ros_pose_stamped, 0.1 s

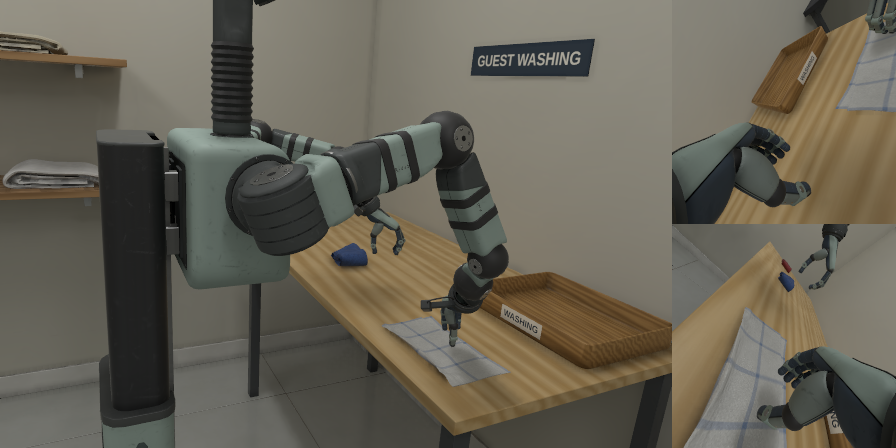R 515 -42 58, 11 7 -99, 43 90 11, 44, tips 13 11 104, 18 68 105, 3 68 105, -11 68 102. L 543 291 136, 0 -1 -100, -94 35 0, 44, tips 12 -11 104, 17 -68 105, 3 -68 105, -11 -68 102. Base. Camera -146 -829 548, 42 87 -26, 91 -42 6
right_pose: {position: {x: 0.5147, y: -0.0424, z: 0.0579}, orientation: {x: 0.222, y: 0.973, z: 0.047, w: 0.047}}
right_gripper: {position: 0.0443}
right_thumb: {thumb_x: 0.0125, thumb_y: 0.0107, thumb_z: 0.1044}
right_index: {index_x: 0.0176, index_y: 0.0675, index_z: 0.1048}
right_middle: {middle_x: 0.0034, middle_y: 0.0676, middle_z: 0.1052}
right_ring: {ring_x: -0.0109, ring_y: 0.0682, ring_z: 0.1021}
left_pose: {position: {x: 0.5429, y: 0.2908, z: 0.1358}, orientation: {x: 0.570, y: -0.822, z: 0.003, w: 0.002}}
left_gripper: {position: 0.0444}
left_thumb: {thumb_x: 0.0123, thumb_y: -0.0105, thumb_z: 0.1043}
left_index: {index_x: 0.0172, index_y: -0.0675, index_z: 0.1054}
left_middle: {middle_x: 0.0035, middle_y: -0.0675, middle_z: 0.1055}
left_ring: {ring_x: -0.0106, ring_y: -0.0681, ring_z: 0.1023}
base: {forward: 0.0000, left: 0.0000, turn_left: 0.000}

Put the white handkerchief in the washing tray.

right_pose: {position: {x: 0.5233, y: -0.0275, z: 0.0535}, orientation: {x: 0.145, y: 0.988, z: 0.032, w: 0.030}}
right_thumb: {thumb_x: 0.0126, thumb_y: 0.0106, thumb_z: 0.1041}
right_index: {index_x: 0.0176, index_y: 0.0681, index_z: 0.1046}
right_middle: {middle_x: 0.0033, middle_y: 0.0674, middle_z: 0.1053}
right_ring: {ring_x: -0.0109, ring_y: 0.0684, ring_z: 0.1022}
left_pose: {position: {x: 0.5429, y: 0.2902, z: 0.1356}, orientation: {x: 0.571, y: -0.821, z: 0.003, w: 0.001}}
left_gripper: {position: 0.0447}
left_thumb: {thumb_x: 0.0124, thumb_y: -0.0099, thumb_z: 0.1045}
left_index: {index_x: 0.0177, index_y: -0.0682, index_z: 0.1049}
left_middle: {middle_x: 0.0035, middle_y: -0.0679, middle_z: 0.1051}
left_ring: {ring_x: -0.0104, ring_y: -0.0682, ring_z: 0.1021}
base: {forward: 0.0001, left: 0.0001, turn_left: 0.000}
